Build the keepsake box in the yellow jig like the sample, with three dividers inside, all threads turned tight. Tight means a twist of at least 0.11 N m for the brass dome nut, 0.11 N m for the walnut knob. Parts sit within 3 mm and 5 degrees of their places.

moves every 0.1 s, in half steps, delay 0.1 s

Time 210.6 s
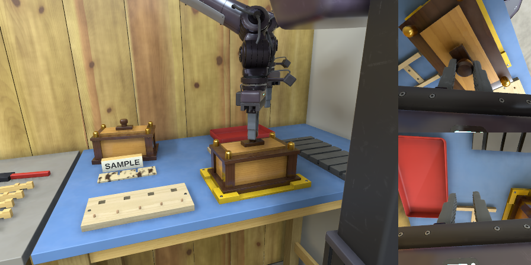C517 R561550487500600500539500408026e620451454 L536557416500600500453500412027e476449434

L502500498500616500500
L502500498500608500510
L502500498500574500509
L502500500500536500500
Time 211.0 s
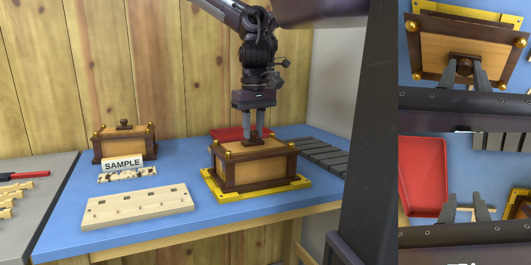C517 R561550487500600500539500408026e620451454 L536557416500600500403500475027e478445435

hold
L502500498
hold
hold
hold
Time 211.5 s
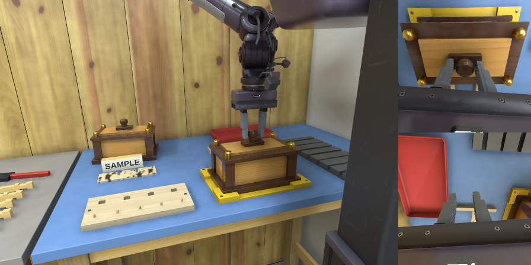C517 R561550487500600500539500408026e620451454 L536557416500600500401500483036e479445436

hold
L502498498500452500500
L502496498500402500500
L502498498500384500500
L502500498500382502500
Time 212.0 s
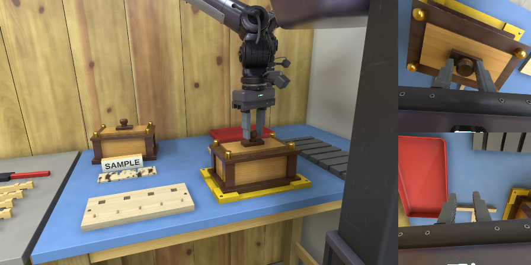C517 R561550487500600500539500408026e620451454 L536557416500600500420500440036e477447435

L502500498500384502500
L502498500502384500500
L502498500502384500500e484518488
L502500498500382500500
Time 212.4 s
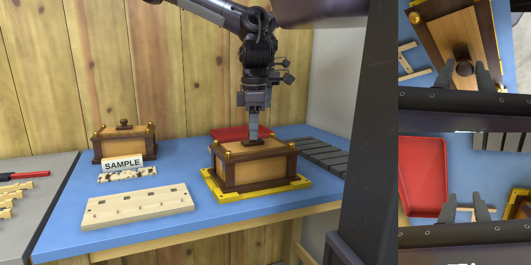C517 R561550487500600500539500408026e620451454 L536557416500600500498500400036e473453432

L502500498500382500500
L502498498500384500500
L502498498500384500500e490516489
L502500498500384500500
